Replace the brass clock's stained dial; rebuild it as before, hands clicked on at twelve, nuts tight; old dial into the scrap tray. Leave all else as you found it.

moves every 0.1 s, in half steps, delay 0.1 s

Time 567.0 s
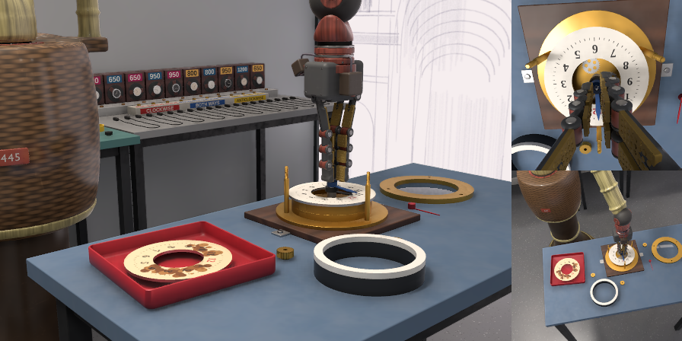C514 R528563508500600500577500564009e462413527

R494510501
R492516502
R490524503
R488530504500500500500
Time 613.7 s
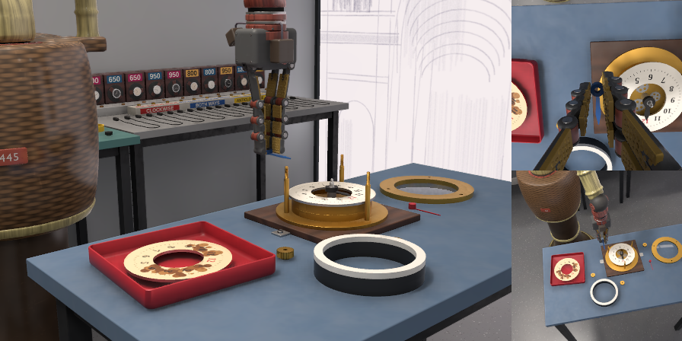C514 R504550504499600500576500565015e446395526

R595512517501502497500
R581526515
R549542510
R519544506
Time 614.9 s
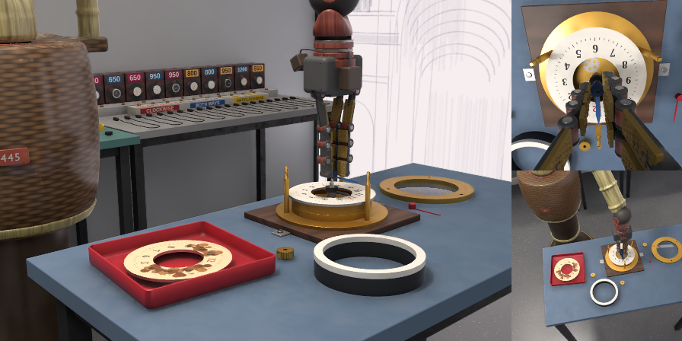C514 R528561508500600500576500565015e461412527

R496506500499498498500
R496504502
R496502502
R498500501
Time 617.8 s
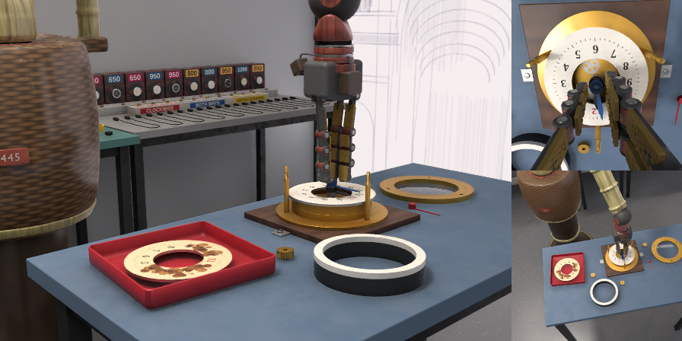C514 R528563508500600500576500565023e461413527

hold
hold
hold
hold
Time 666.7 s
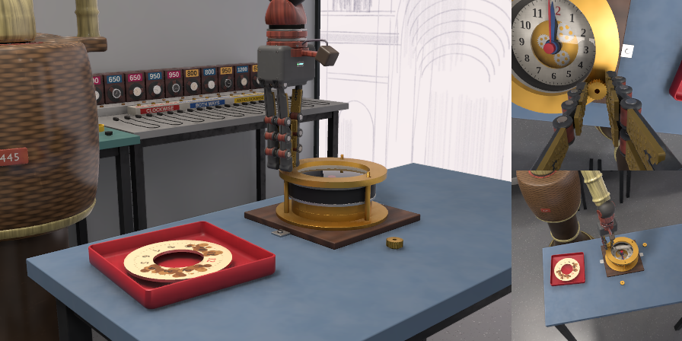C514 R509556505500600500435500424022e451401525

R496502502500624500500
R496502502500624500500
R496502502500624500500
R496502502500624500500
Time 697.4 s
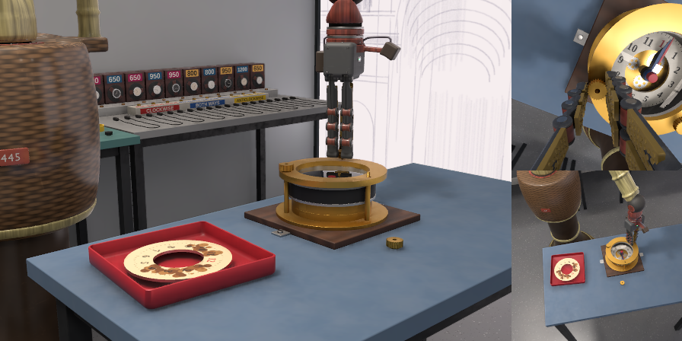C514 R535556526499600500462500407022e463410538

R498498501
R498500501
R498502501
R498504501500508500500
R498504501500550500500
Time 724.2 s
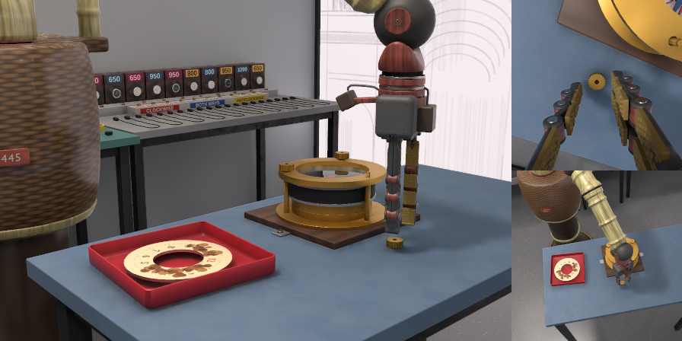C514 R548572473500600500542500591037e469439509

hold
hold
R496506502
R496516502
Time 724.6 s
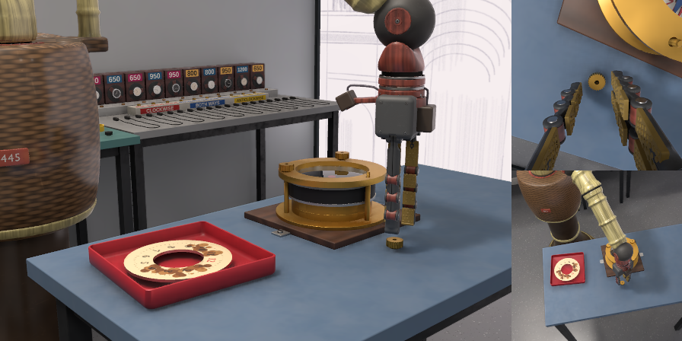C514 R548572473500600500542500591037e469440509

R496524502
R496524502499500498477
R496520502
R496512502
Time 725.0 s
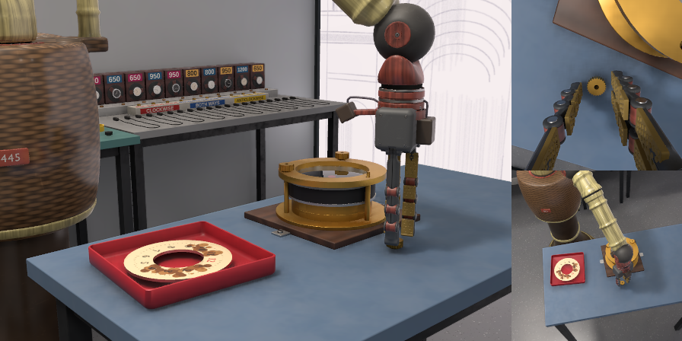C514 R548577473500600500542500591037e470443508

R496502502500500500500
hold
hold
hold
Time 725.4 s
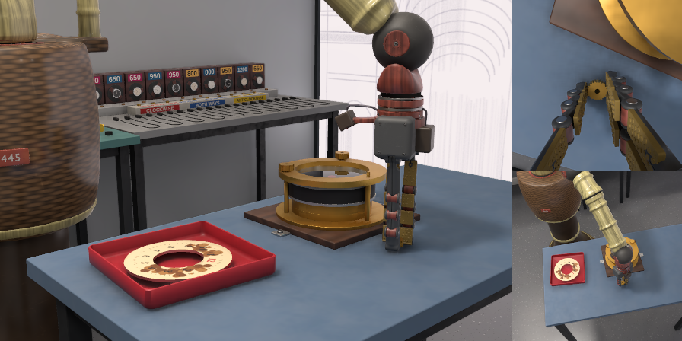C514 R548579473500600500542500591023e470445508

hold
hold
R496484500
R496472500500494500500
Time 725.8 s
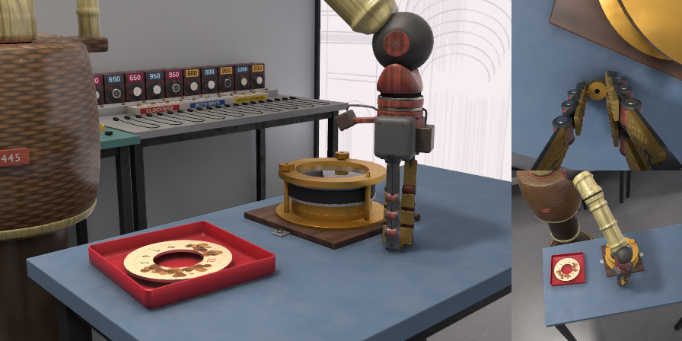C514 R548579473500600500542500591023e470445508

R496456502500460500500
R496448505500422500500
R498438505500402500500
R495438507500396500500
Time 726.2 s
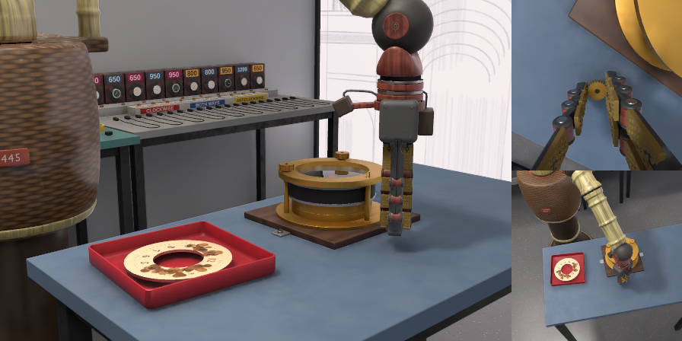C514 R548572473501600500514500599022e469439509

R494440510500392500500
R491442514500392500500
R491444516498392501500
R491446521498392501500
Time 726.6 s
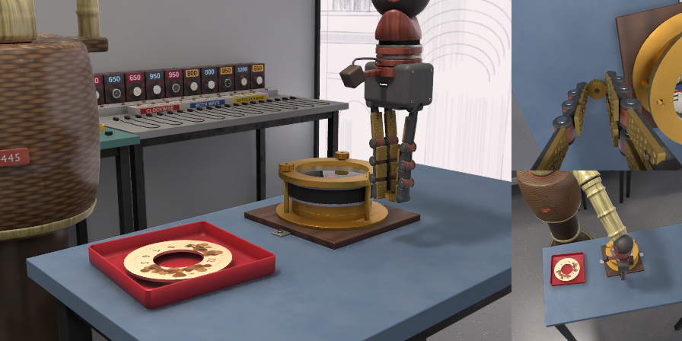C514 R547562475501600500449500586022e467429511

R490454528501392502500
R487464534501392502500
R483478541500392500500
R480486547500392500500
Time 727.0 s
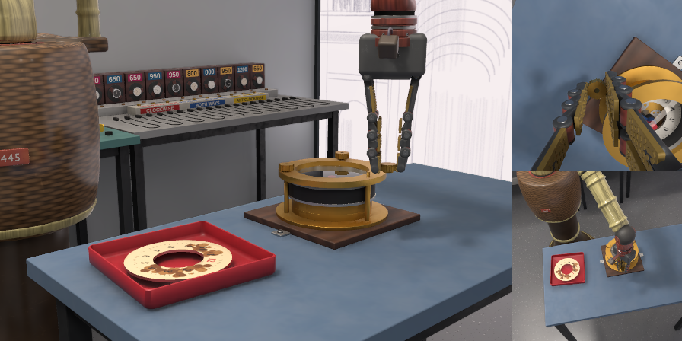C514 R545551481500600500401500514022e465421514

R480494547500392500500
R483500544500394500500
R486510533501406502500
R488518525501424502500
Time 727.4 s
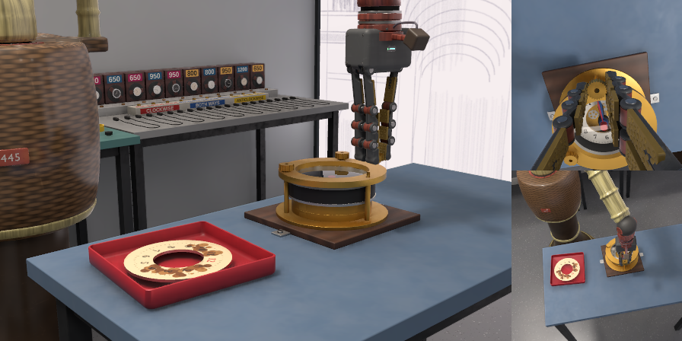C514 R542550490500600500420500440022e463416519

R495514512502456499500
R496508505
hold
R495498503500500500500
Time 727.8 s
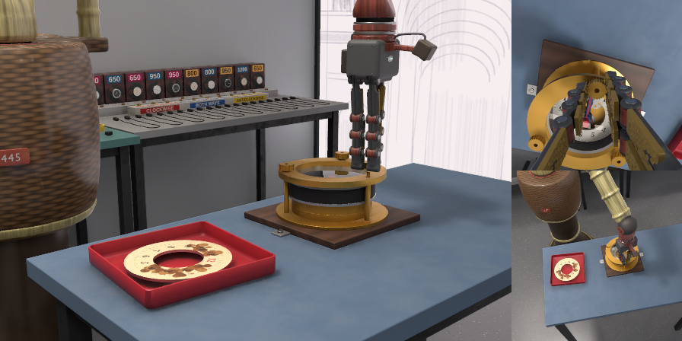C514 R541554493499600500446500416022e464417520

R496496502
hold
hold
R496498500
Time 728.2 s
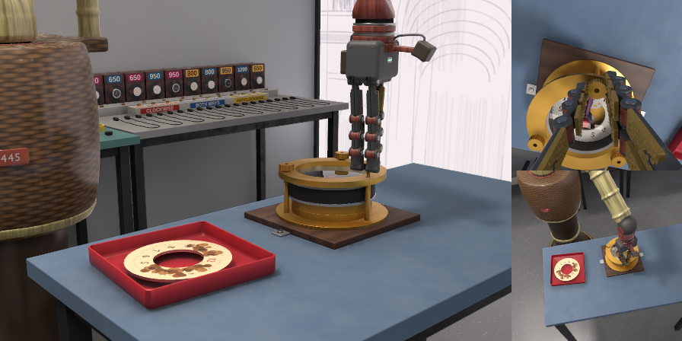C514 R541554493499600500446500416022e464417520

R496500500
R496500500
R496500502
R496500502
R496502502
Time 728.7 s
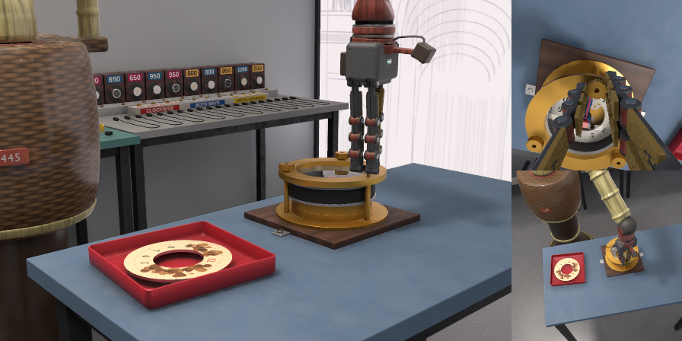C514 R541555493499600500446500416022e464417520

R496504502
hold
hold
R495502503
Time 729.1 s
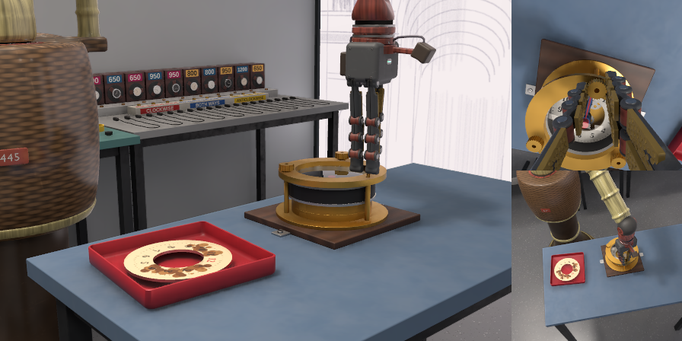C514 R541555493499600500446500416022e464418520

R495500503
hold
hold
R493500499
hold
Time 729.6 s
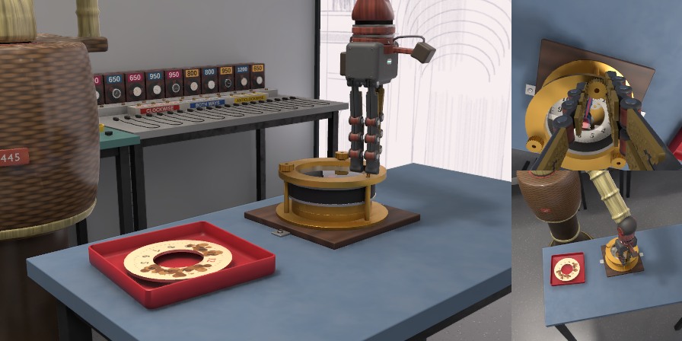C514 R541555493499600500446500416022e464417520

R495500498
hold
hold
R497500499
R500500500
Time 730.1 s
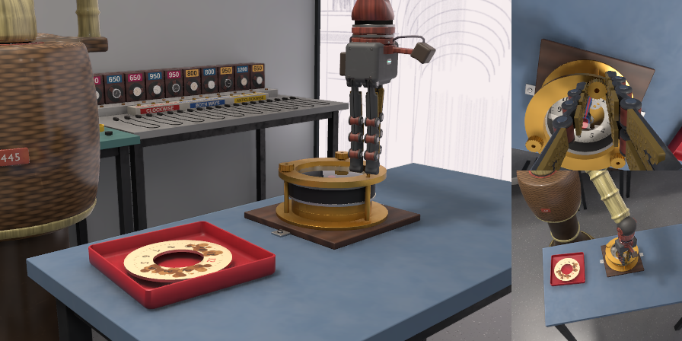C514 R541555493499600501446500416022e464417520

hold
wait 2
R499500503
R500500504
R500500504499500498500
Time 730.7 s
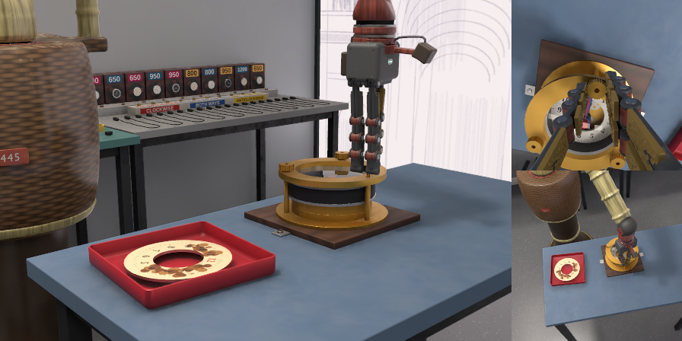C514 R541555493499600501446500416022e464418520

R498500505
hold
hold
R493500504
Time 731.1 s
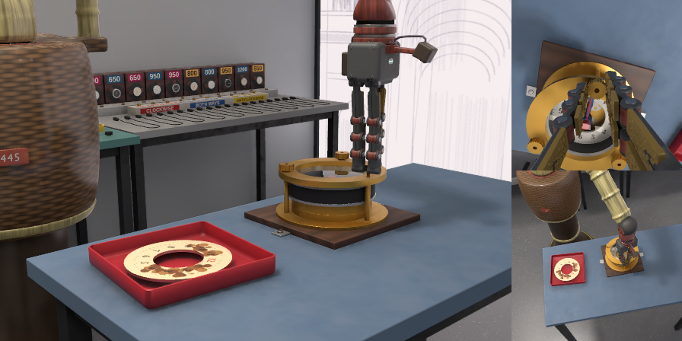C514 R542555493500600500446500416022e464418520

R492500507
hold
hold
hold
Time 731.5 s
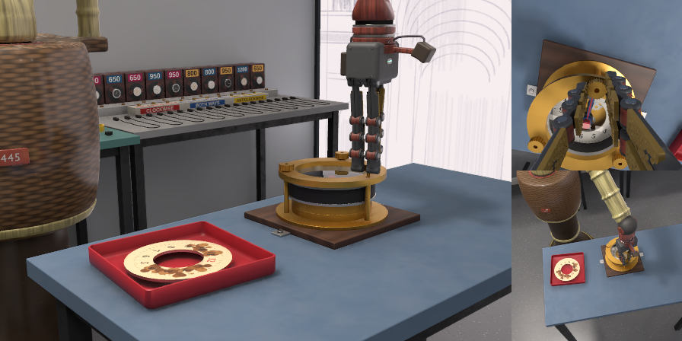C514 R541555494500600500446500416022e464417521

R491500500
R490500499
hold
hold
hold
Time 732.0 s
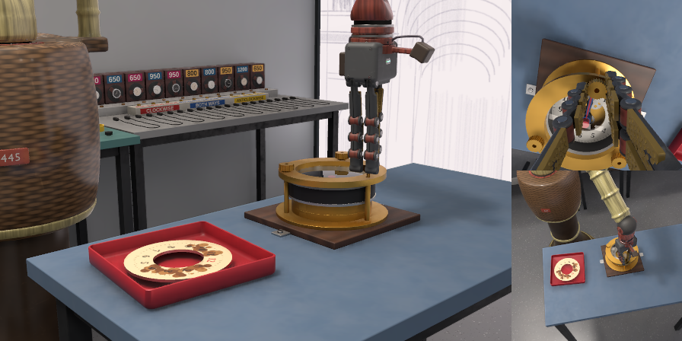C514 R541555493500600500446500416022e464417520

R496494502
R496494502
R498496501
R498500501
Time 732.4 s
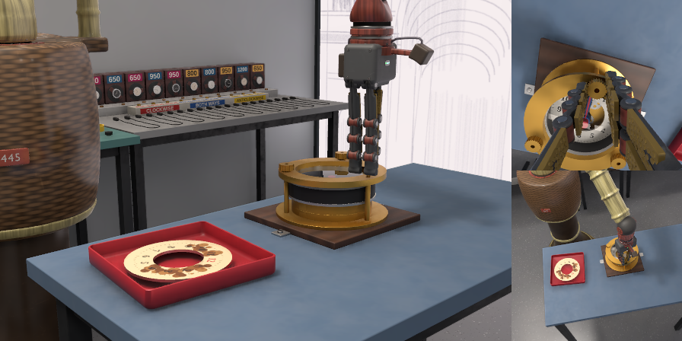C514 R540556493500600500446500416022e464417520

hold
hold
hold
R497498499
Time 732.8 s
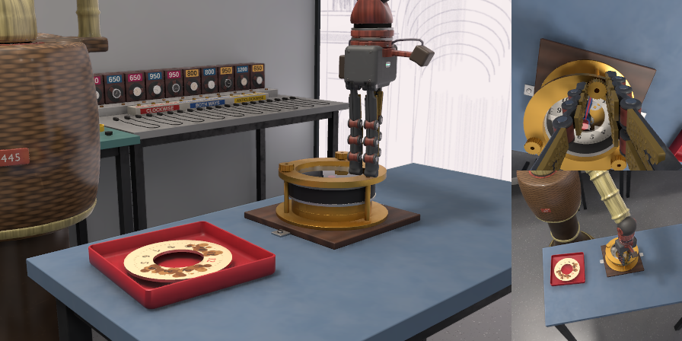C514 R541556493500600500446500416022e464418520

R497500499
R498502501
R498502501500508500500
R498502501500548500500
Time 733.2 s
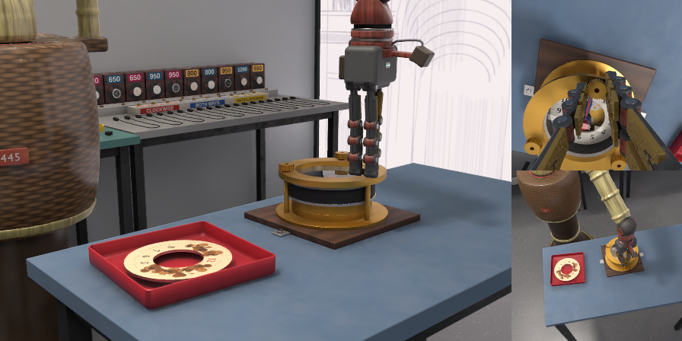C514 R541556493500600500446500416022e464418520

R498502501500594500500
R497502499500618500500
R497502499500624500500
R497502499500624500500
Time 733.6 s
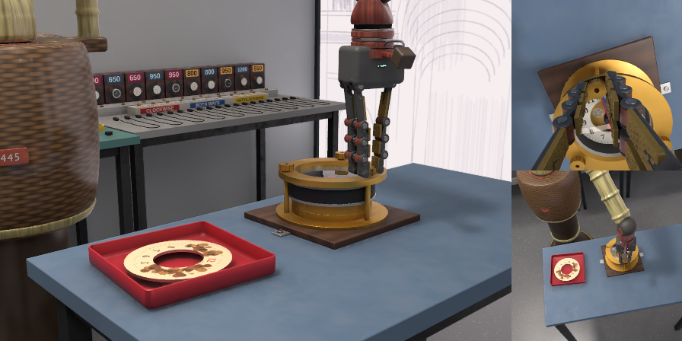C514 R541556493500600501405500467022e464418520

R496502500500624500500
R496502500500624500500
R496502500500624500500
R496502500500624500500
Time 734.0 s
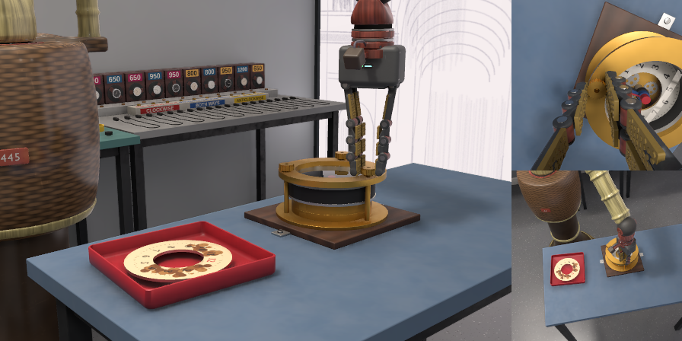C514 R541556493500600500416500554022e464418520

R496500500500624500500
R496500500500624500500
R494500501500624500500
R494500501500624500500
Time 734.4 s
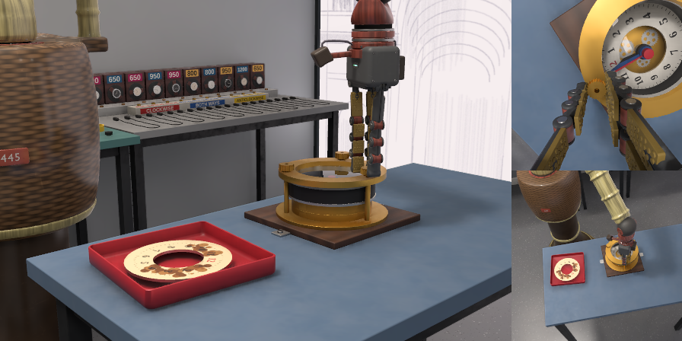C514 R541556493500600500489500599022e464418520

R494500501500624500500
R494500501500624500500
R494500501500624500500
R495500503500624500500
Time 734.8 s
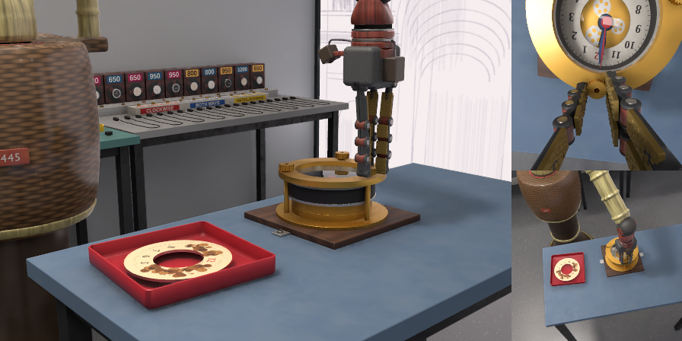C514 R541556493500600500563500578022e464418520

R495500503500624500500
R496500502500624500500
R496500502500624500500
R496500502499624498500
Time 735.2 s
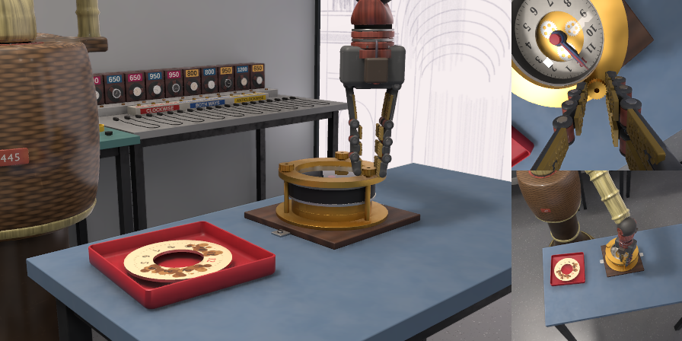C514 R541557493500600500600500499022e464418520

R496498502499624498500
R498498501500624500500
R498498501500624500500
R498498501499622498500
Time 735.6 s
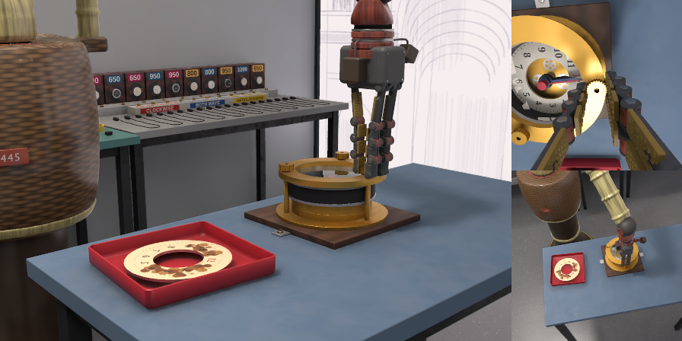C514 R541557493499600500553500415022e465418520

R498498501499614498510
R500498500499576498500
R500498500500532500500
R499498498499508498500
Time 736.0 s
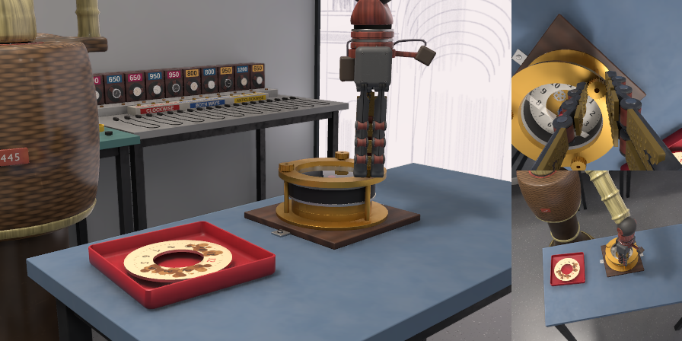C514 R541557493499600500489500401022e464418520

hold
hold
R495494503500500500500
hold
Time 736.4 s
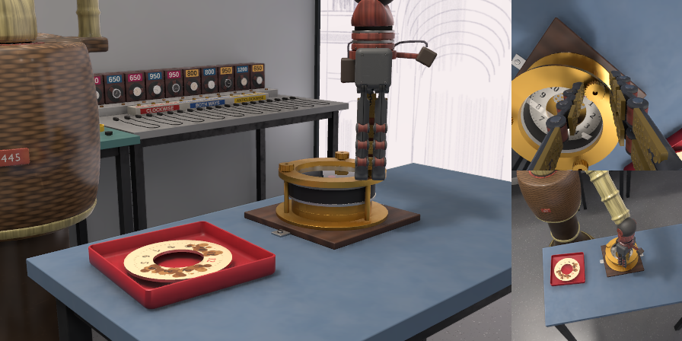C514 R541557493500600500487500401032e464418520

hold
hold
hold
R498496501500450500500
R498496501500400500500
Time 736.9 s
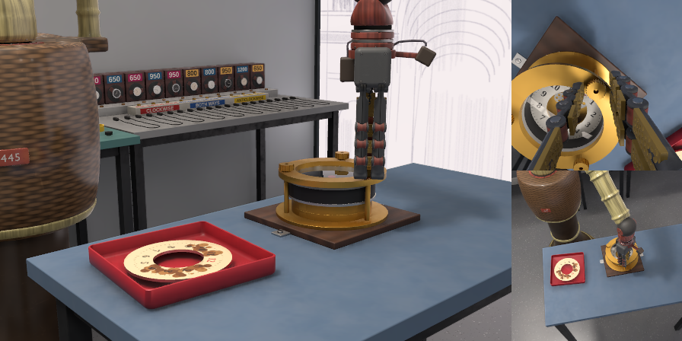C514 R541557493500600500487500401032e464418520

R496496502500378500500
R496496502500378500500
R496496502500378500500
R497496499500376500500
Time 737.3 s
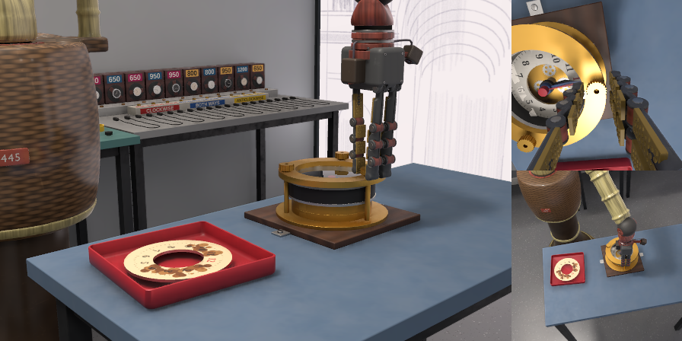C514 R541557493500600500562500422032e464418520

R497496499500376500500
R497496499500378500500
R496496502500378500500
R496496502500378500500
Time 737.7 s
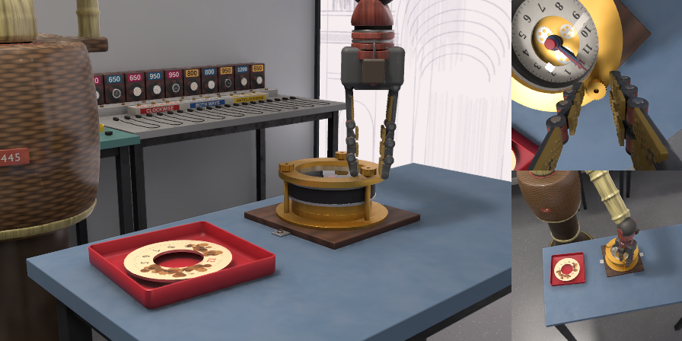C514 R541557493500600500600500500032e464418520

R496496502500376500500
R496496502500376500500
R496496502500378500500
R496496502500378500500
